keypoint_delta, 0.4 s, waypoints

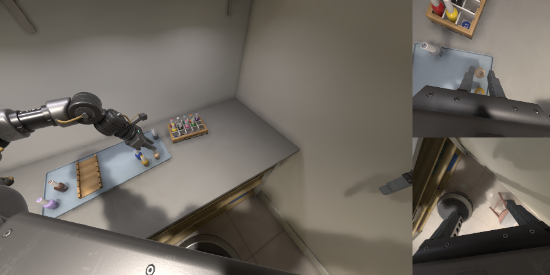R 565 385 140, 0 100 0, 98 0 -18, 110. L -257 509 411, 37 90 23, 53 0 -85, 30. Base. Head 10 48. Camera 614, 0 74 67, 100 0 0

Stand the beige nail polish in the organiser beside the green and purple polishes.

R500500500 L501533498499500499499500499 B500500500 E500500
